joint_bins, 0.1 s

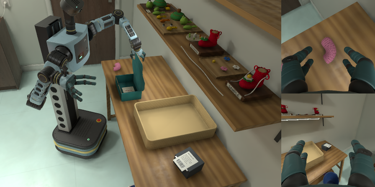R joints -21 37 76 140 -106 64 -89, 382 -484 406, 99 -9 -7, -9 -100 -1, 112, tips 19 -66 131, 19 66 131, -19 66 131, -19 -66 131. L joints 112 61 -126 113 -106 93 49, 437 377 106, 1 50 -87, 100 -3 -1, 78, tips 19 47 131, 19 -47 131, -19 -48 131, -19 48 131. Torso joints 647. Base. Camera 783 -1213 1070, -14 75 -64, 97 24 7

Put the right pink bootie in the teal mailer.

128 128 128 128 128 128 128 255 128 128 128 128 128 128 128 128 128 128 128 128 126 128 129 128 127 128 128 180 128 128 128 128 128 128 128 128 128 128 128 128 128 128 128 128
